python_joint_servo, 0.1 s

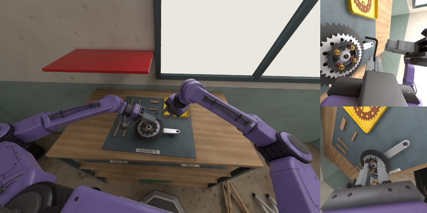R joints 80 22 109 97 -67 -95 -51, 491 64 164, 11 45 -89, -43 -78 -45, 24. L joints 89 77 85 123 -38 -48 35, 450 130 146, 16 -82 -54, -13 -56 82, 4. Torso joints 729. Base. Head 13 46. Camera 129 18 597, 68 15 -72, 22 -98 0
right.servo_j([1.403, 0.381, 1.908, 1.701, -1.168, -1.658, -0.890])
right.gripper.move(0.024)
left.servo_j([1.548, 1.336, 1.489, 2.142, -0.656, -0.843, 0.608])
left.gripper.move(0.004)
torso.move(0.729)
base.move(0.000, 0.000, 0.000)
head.move(0.220, 0.800)

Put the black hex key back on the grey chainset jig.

right.servo_j([1.488, 0.484, 1.819, 1.753, -1.033, -1.773, -0.595])
left.servo_j([1.618, 1.215, 1.442, 2.035, -0.833, -0.914, 0.807])
left.gripper.move(0.000)
head.move(0.218, 0.801)
